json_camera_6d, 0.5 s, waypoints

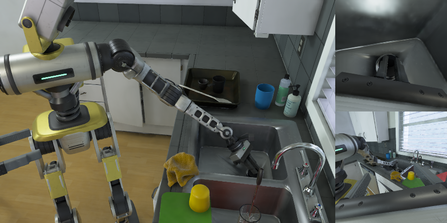R -331 77 674, 82 -29 49, 57 34 -75, 110. L 380 250 1214, 64 77 2, -58 50 -65, 17. Camera 965, -2 -80 -60
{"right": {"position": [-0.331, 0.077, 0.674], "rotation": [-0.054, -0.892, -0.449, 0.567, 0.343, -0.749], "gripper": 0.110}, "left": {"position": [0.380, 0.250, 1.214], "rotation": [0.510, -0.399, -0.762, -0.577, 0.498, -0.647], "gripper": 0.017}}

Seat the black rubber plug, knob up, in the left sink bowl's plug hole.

{"right": {"position": [-0.335, 0.078, 0.675], "rotation": [-0.059, -0.892, -0.449, 0.566, 0.341, -0.751], "gripper": 0.110}, "left": {"position": [0.376, 0.271, 1.232], "rotation": [0.527, -0.381, -0.759, -0.578, 0.494, -0.649], "gripper": 0.000}}
